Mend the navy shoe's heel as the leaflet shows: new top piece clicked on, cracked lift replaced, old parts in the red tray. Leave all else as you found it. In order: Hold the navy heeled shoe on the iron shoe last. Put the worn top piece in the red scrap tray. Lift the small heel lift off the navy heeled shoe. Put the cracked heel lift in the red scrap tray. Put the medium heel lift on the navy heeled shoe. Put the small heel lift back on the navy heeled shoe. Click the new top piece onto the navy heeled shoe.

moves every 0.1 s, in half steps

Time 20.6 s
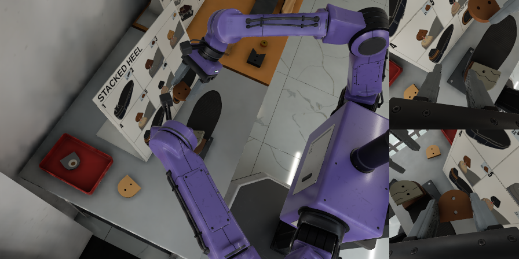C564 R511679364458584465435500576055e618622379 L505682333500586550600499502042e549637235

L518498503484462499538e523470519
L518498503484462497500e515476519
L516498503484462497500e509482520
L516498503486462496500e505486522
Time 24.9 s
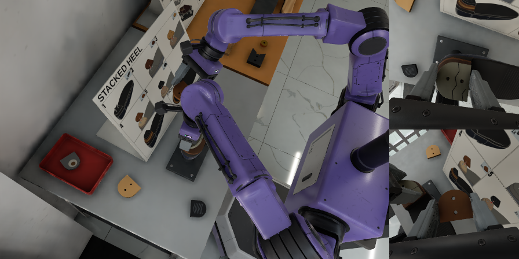C564 R512679365458584465435500576055e618622378 L518692335497600501533500594055e554626258

L498472500500500502500
L490458496502500504500
L478452491504502508500
L451462482506502514500
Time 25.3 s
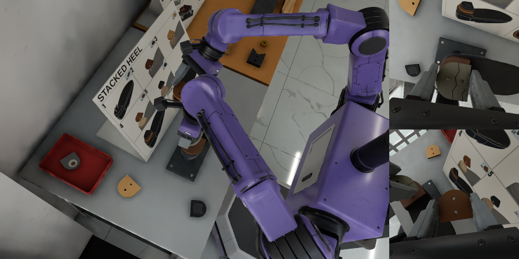C564 R512679365458584464435500576055e618622378 L517687334495600502533500594055e556625257

L425480473505504520500
L403506467507504524500
L393526466509504526500
L391544468511504528500
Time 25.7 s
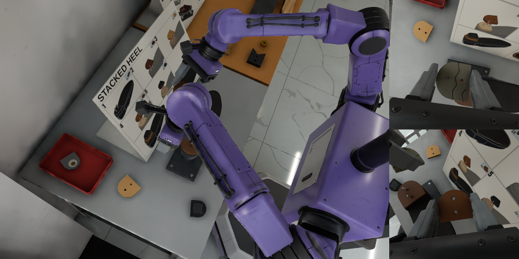C564 R512679365458584464435500576055e618622379 L500685329481598507536500593055e554627253

L391552470511506528500e475524471
L395558472511506528500
L395560474511506528500
L397564478513504528500
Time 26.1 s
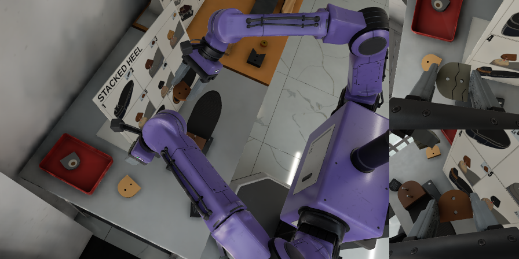C564 R512679365458584465435500576055e618622378 L480695323464592515539500592055e548632248

L397566480513504528500
L398566484513506528500
L402566489513506528500
L410560495513504524500
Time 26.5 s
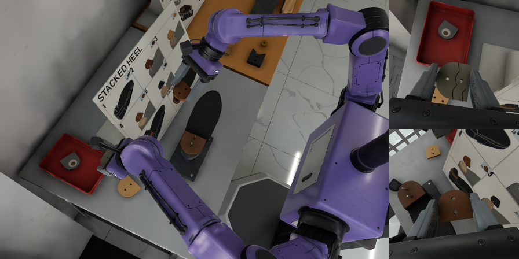C564 R512679365458584465435500576055e618622378 L462706320451584522542500591055e541640246

L424552499511504520500
L452532502508502514500
hold
L496500502
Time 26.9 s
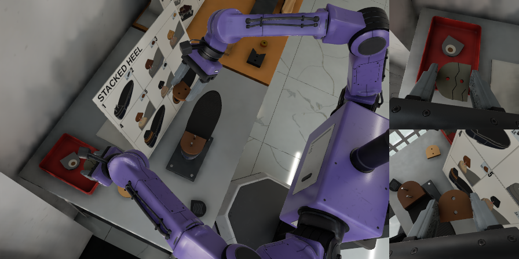C564 R511679365458584465435500576055e618622378 L450715320442577528544500590055e537645247

hold
hold
L482514509
L467528515
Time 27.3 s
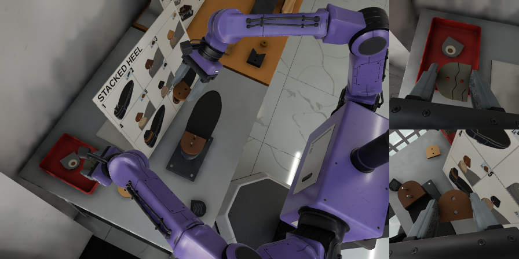C564 R512679365458584465435500576055e618622378 L449715320442576528544500590055e536646248

L478546511
L500554502500502500500
L506554498e494508512
L500546500e491510516
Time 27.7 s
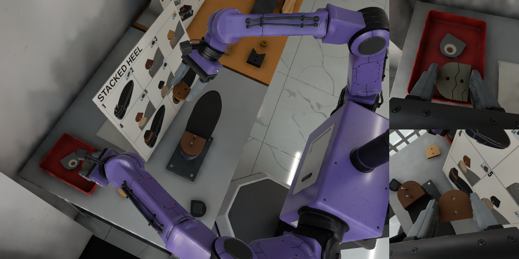C564 R511679365458584464435500576055e618622379 L446723322442577528544500590055e533650251

L494538504e489512518
L492528504e492512512
Le496508506
L500504500500500500514
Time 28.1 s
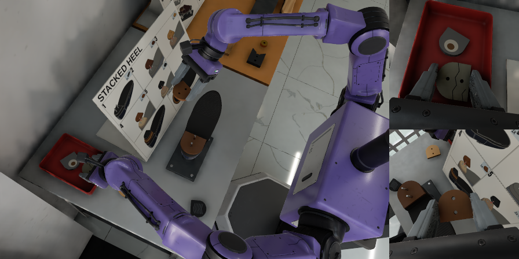C564 R511679365458584465435500576055e618622379 L445730322442577529544500590055e532652254

hold
hold
hold
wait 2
L500488500
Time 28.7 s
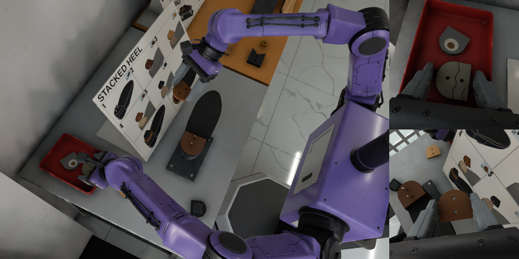C564 R512679365458584465435500576055e618622378 L445730322443577528544500590069e532652254

L500474500500500500507
L502456498
L508444494498502498500
L527440483496508496500
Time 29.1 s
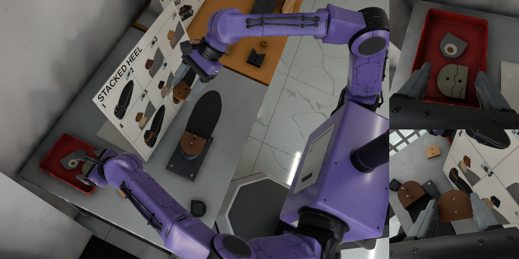C564 R512679365458584464435500576055e618622378 L446723322443577528545500589076e533650252

L549444472496514492500
L575464459494520488500
L596484453492522486500
L606504450490522486500
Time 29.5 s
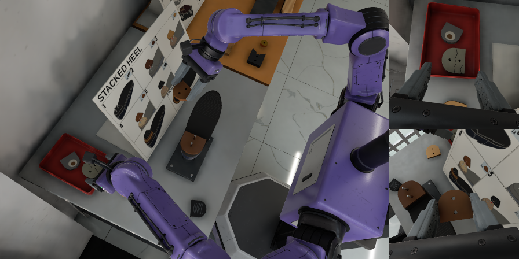C564 R512679365458584464435500576055e618622379 L456716316450581531553500585076e539646238

L608514454488522486500
L600520457490522486500
L585518463490518488500e534504447
L553512476494512492500e521500469
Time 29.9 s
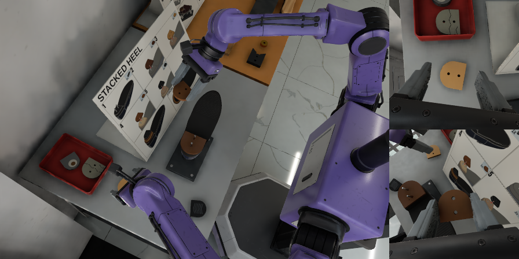C564 R512679365458584464435500576055e618622379 L477718307462586533565500576076e546647225

L524506489e508498488
L506504498
hold
hold
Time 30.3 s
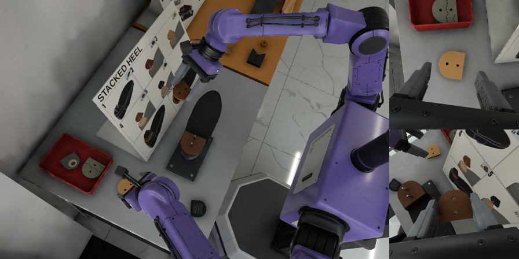C564 R512679365458584465435500576055e618622379 L480719306464588532567500574076e548646223

L490518504
L480536511
L473546515500498500500
L475542515
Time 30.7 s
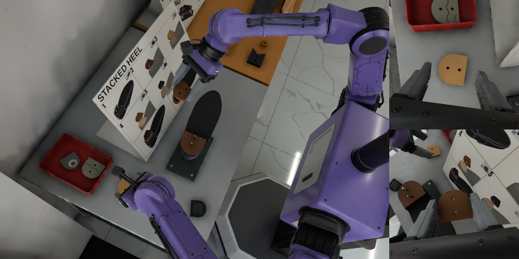C564 R512679365458584465435500576055e618622378 L477724307464588532567500575076e544648227

L482536511
L488528510
L492522508
L494516506
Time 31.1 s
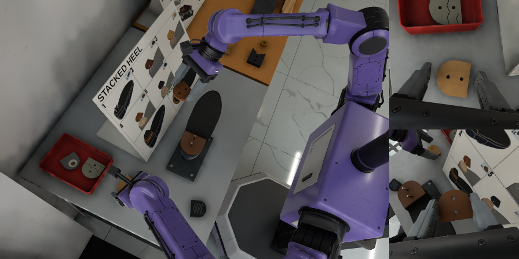C564 R512679365458584465435500576055e618622378 L474730309464588532566500575076e541649230

L496510504
hold
hold
L500500500500500500460
